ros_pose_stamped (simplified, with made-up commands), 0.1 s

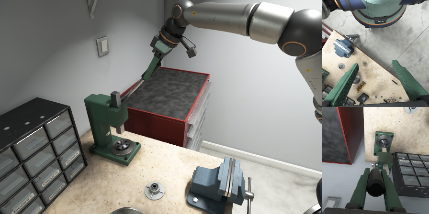R 464 -620 385, 35 -35 -87, 70 71 0, 26. L 281 -43 540, 0 0 -100, 0 100 0, 80. Camera 661 -29 643, -32 -78 -53, -93 38 0
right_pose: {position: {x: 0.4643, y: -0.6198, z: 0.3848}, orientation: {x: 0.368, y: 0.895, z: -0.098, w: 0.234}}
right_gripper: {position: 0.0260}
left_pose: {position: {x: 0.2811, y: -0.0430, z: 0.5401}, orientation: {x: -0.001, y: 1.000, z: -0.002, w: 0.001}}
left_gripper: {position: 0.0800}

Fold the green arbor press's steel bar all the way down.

right_pose: {position: {x: 0.4443, y: -0.6015, z: 0.3529}, orientation: {x: 0.373, y: 0.898, z: -0.093, w: 0.215}}
right_gripper: {position: 0.0000}
left_pose: {position: {x: 0.2812, y: -0.0435, z: 0.5401}, orientation: {x: -0.001, y: 1.000, z: -0.002, w: 0.001}}
